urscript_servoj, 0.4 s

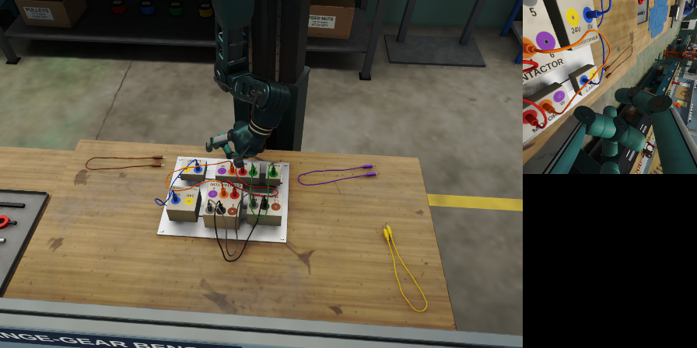R joints -52 -17 136 -28 -113 141, 253 2 1032, 14 -79 -59, -41 -59 69, 25, tips 0 29 106, 14 8 153, -14 8 152. Torso joints 825. Base. Camera 901 438 1866, -58 -27 -77, -42 91 0
servoj([-0.9131, -0.2948, 2.3650, -0.4945, -1.9667, 2.4620])
rq_move(213)
set_thumb([0.000, 0.029, 0.106])
set_index([0.014, 0.008, 0.153])
set_middle([-0.014, 0.008, 0.152])
set_torso([0.825])
set_base([0.000, 0.000, 0.0000])

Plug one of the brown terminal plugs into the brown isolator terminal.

servoj([-0.5762, -0.2592, 2.2398, -0.5055, -1.9117, 1.7714])
